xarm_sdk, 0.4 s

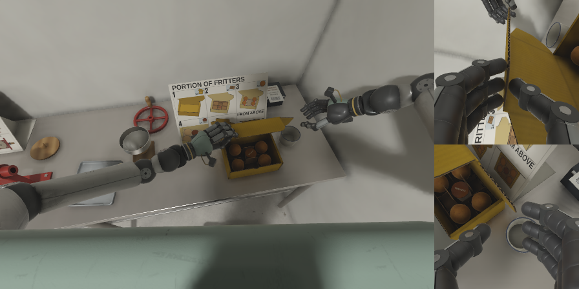R 561 -349 1053, 32 57 -76, 90 -42 7, 34, tips 0 -27 145, 23 25 147, 0 25 147, -23 25 147. L 495 -58 1058, 46 -89 -6, -17 -2 -99, 4, tips 0 12 144, 23 -9 147, 0 -10 146, -23 -10 146. Base. Camera 122 -4 1615, 51 -1 -86, -2 -100 0
right.set_servo_cartesian([560.7, -349.1, 1053.1, 174.8, -40.7, 68.5])
right.set_gripper_position(228)
right.move_thumb(0.0, -26.8, 144.8)
right.move_index(23.0, 24.7, 146.7)
right.move_middle(0.0, 24.7, 146.8)
right.move_ring(-23.0, 24.7, 146.8)
left.set_servo_cartesian([494.9, -57.6, 1057.6, -93.3, -9.1, -152.0])
left.set_gripper_position(24)
left.move_thumb(0.0, 11.6, 144.3)
left.move_index(23.0, -9.1, 146.9)
left.move_middle(0.0, -9.6, 145.8)
left.move_ring(-23.0, -10.0, 145.7)
base.move(0.0, 0.0, 0.0)

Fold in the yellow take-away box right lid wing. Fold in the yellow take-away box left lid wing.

right.set_servo_cartesian([595.8, -337.3, 1058.4, 178.2, -37.3, 76.6])
right.set_gripper_position(230)
right.move_thumb(0.0, -27.0, 144.8)
right.move_index(23.0, 24.7, 146.0)
right.move_middle(0.0, 24.7, 146.0)
right.move_ring(-23.0, 24.7, 146.0)
left.set_servo_cartesian([496.1, -7.3, 1059.1, -98.3, -17.9, -147.6])
left.set_gripper_position(173)
left.move_thumb(0.0, 22.6, 145.3)
left.move_index(23.0, -21.7, 146.2)
left.move_middle(0.0, -20.6, 146.8)
left.move_ring(-23.0, -20.9, 146.7)
base.move(0.1, 0.0, 0.0)
